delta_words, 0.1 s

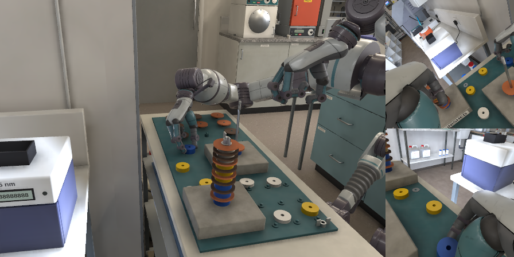R 0 477 981, 31 91 -29, -68 0 -73, 20, tips 22 28 153, 23 84 155, 8 54 85. L 267 244 755, 0 100 0, 99 0 13, 28, tips 25 -25 133, 25 -92 135, 8 -55 93. Camera 506, 1 39 92, 100 -3 0

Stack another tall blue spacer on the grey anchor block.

R up 1 close 15t500504500i500497500m500500500 L right 0 open 1t500500500i500500500m500500499
